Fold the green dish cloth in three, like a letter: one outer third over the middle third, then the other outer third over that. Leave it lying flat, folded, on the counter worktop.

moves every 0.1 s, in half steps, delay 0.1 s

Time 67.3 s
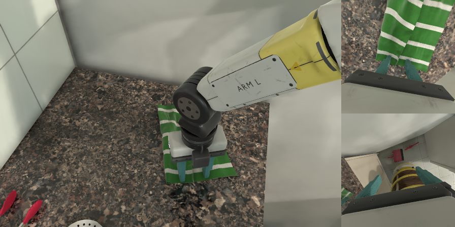C549 R642606338500600500593500463110e661519254 L514656336502600500599498517046e561527294

L506488500500498500500
L512474502500496500484e517492493
L531464507500492500500
L552460514500490500500
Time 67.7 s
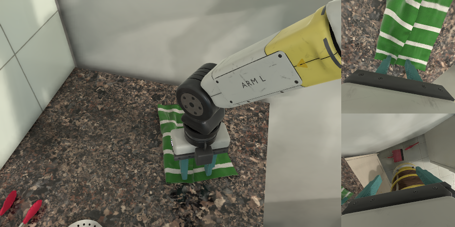C549 R642606338500600500593500463110e661519254 L516653337502600500598498519046e564525291

L568472518499490502500
L572488518499490502500
L562502515499492502500
L547506510500494500500
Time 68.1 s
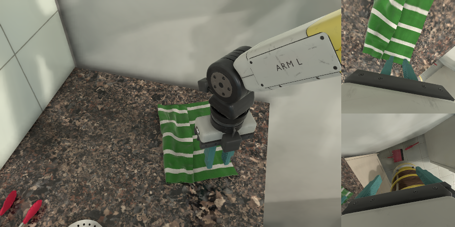C549 R642606338500600500593500463110e661519254 L529648341500600500597499526030e569522288

L526504504
L511500499
hold
hold
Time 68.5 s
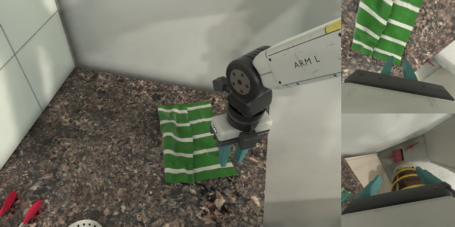C549 R642606338500600500593500463110e661519254 L535649342500600500596500528030e571522288

L495510494500496500500
L492522491500492500500
L492524491500494500500
L494520492502496501500
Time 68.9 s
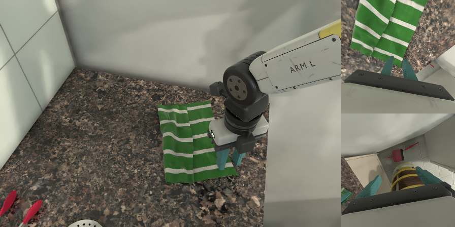C549 R642606338500600500593500463110e661519254 L534652342501600500595500531030e571523290

L496514493501496502500
L499510498
L501508498
L501508498
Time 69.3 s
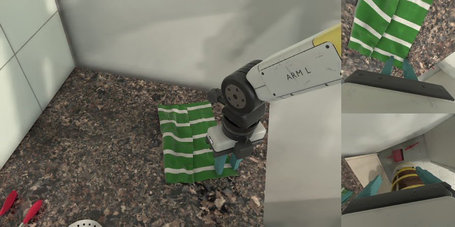C549 R642606338500600500593500463110e661519254 L533656341500600500594500533030e571524292

hold
L501504496500500500490
L501504496500500500490
L501502496500500500490
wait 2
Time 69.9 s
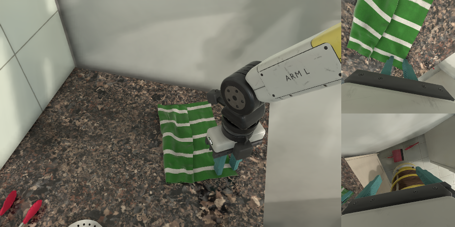C549 R642606338500600500593500463110e661519254 L533656341500600500594500533021e571524293

L501502498500500500490
L501504498500500500490
L503502497500500500490
hold
L501504496500500500491
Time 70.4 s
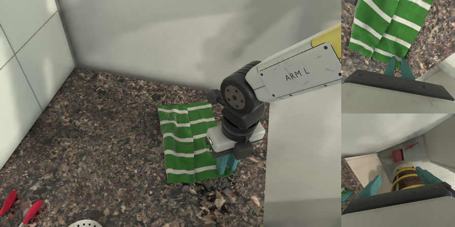C549 R642606338500600500593500463110e661519254 L533656341500600500594500534011e571524293

L501502498500500500495
L501502498500500500495
hold
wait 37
L501500496501500498500
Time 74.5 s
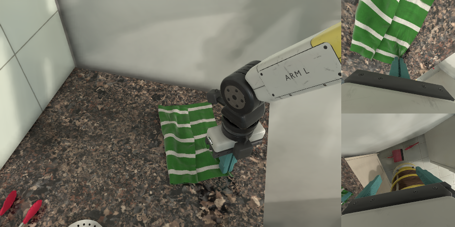C549 R642606338500600500593500463110e661519254 L533656341500600500594500534003e571524293

L495480494504504487500
L487458494507506477500
L475446493509506471500
L470448489509508469500
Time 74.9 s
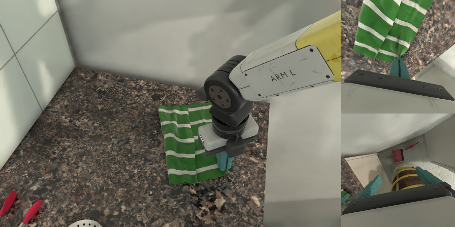C549 R642606338500600500593500463110e661519254 L531651341512599503594488531003e566523290

L458458485509508469500
L450472485509508469500
L448494484507508471500
L451512483507506471500
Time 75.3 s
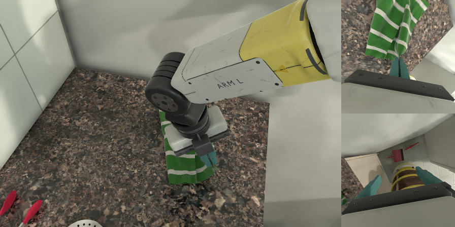C549 R642606338500600500593500463110e661519254 L521643338534594508591465524003e556526289

L455526484509506471500
L458534485509506469500
L466534488509506469500
L476526491508506473500
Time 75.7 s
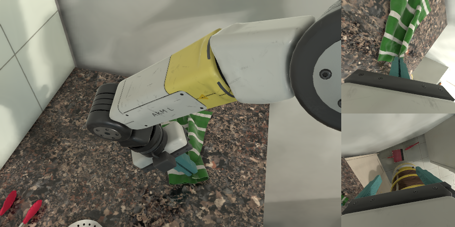C549 R642606338500600500593500463110e661519254 L511649335555583510581444517003e540538298

L489512495505504485500
L497504495502502494500
hold
hold
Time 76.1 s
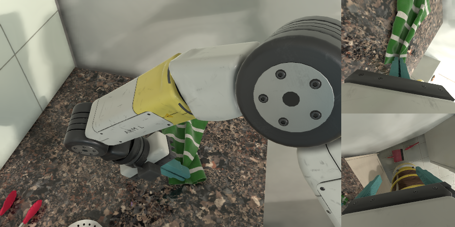C549 R642606338500600500593500463110e661519254 L509652335564576511575435513003e531547302

hold
hold
L502498499500500500511
hold
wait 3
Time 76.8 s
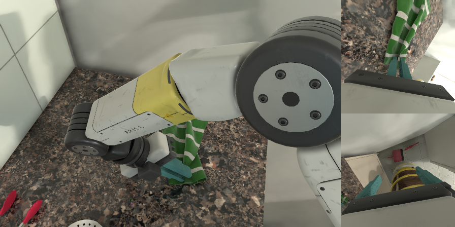C549 R642606338500600500593500463110e661519254 L509652335564576511575435513014e531547302

hold
L498490499501500504514
L496474507498504512500
L500462527498508520500
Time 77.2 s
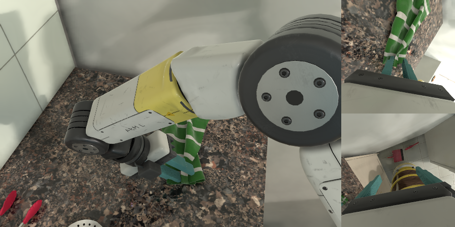C549 R642606338500600500593500463110e661519254 L509651335562578511577437513028e532547301

L512460556500510529500
L522468573498512533500e569468514
L530480582498512535500e571478521
L533490585500512535500e568484523
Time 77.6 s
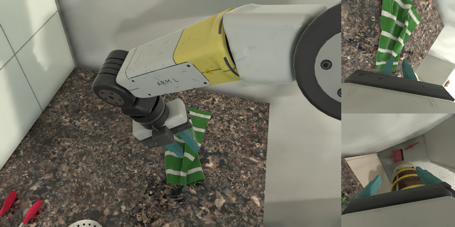C549 R643606338500600500593500463110e661519254 L512644348545589505589455507028e543539302

L533496583500512535500
L535502584499512537500
L535508584499514537500
L533512577498512533500
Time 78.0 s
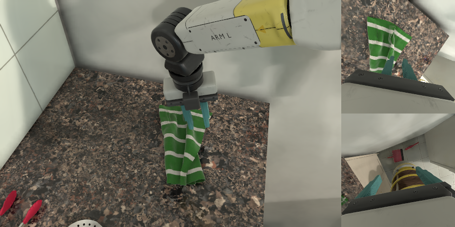C549 R642606338500600500593500463110e661519254 L519644367519598501598481498028e557537307

L527518564500510529500
L517516547501508523500
L511508520
hold
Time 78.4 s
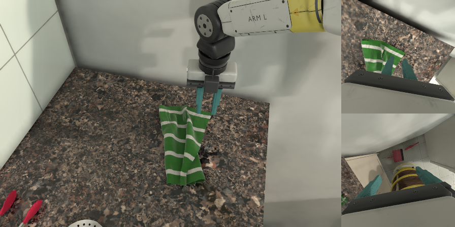C549 R642606338500600500593500463110e661519254 L524648381499600500600501491028e569541315

hold
hold
L496510499500498500500
L494522500500496500500
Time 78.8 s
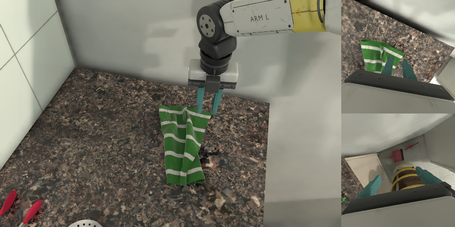C549 R642606338500600500593500463110e661519254 L524648380500600500600501491028e569540314

L494526500500496500500
L496524501499496502500
L498520499
L499516498
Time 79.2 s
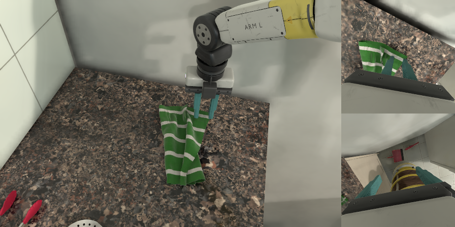C549 R642606338500600500593500463110e661519254 L523654381499600499600501494028e568543317

L499512496
L501508498
L501504498
hold
hold
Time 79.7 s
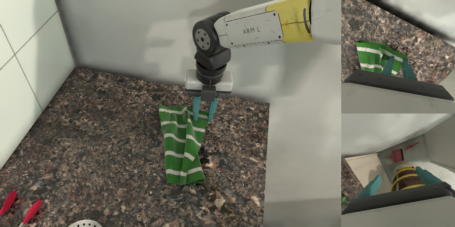C549 R642606338500600500593500463110e661519254 L522656381499600500600501494028e568545319

L501502496500500500490
L501502496500500500490
L501502496500500500490
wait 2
L501502496499500502491
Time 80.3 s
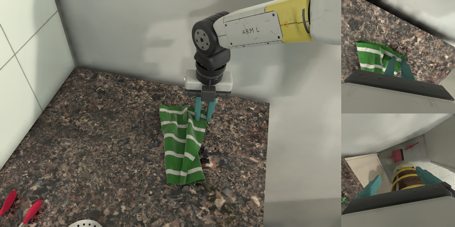C549 R642606338500600500593500463110e661519254 L523656381500600500600500494018e568545318

L499502496499500502491
L499502496500498500495
hold
hold
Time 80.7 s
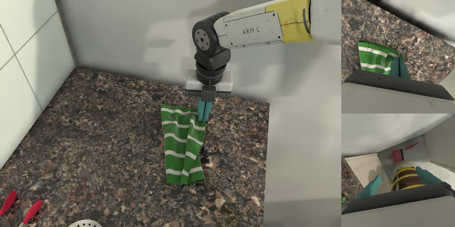C549 R642606338500600500593500463110e661519254 L522656381499600500600501495003e568545318

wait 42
L496480499503498489500
L490458499506496475500
L479446502507494469500
L474448505509492469500
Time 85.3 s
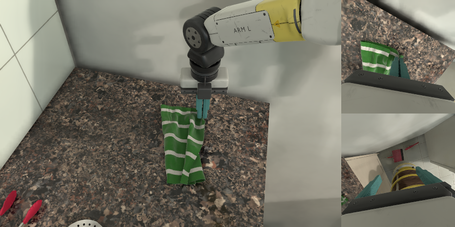C549 R642606338500600500593500463110e661519254 L521652381508600502600492496003e563544317

L467460507507492469500
L462474509507494469500
L457494510510494467500
L458510508510492467500
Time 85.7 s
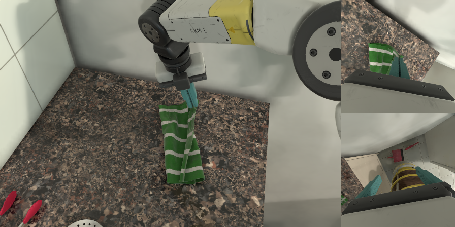C549 R642606338500600500593500463110e661519254 L514644383531595508595469500003e548549316

L460524507507492469500
L467532507507494469500
L475530505509494469500
L482524503509492471500
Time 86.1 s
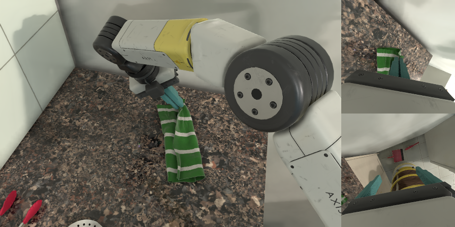C549 R642606338500600500593500463110e661519254 L505649386552584515585447503003e531565317

L492512500505496483500
hold
L502496499502500499500
hold
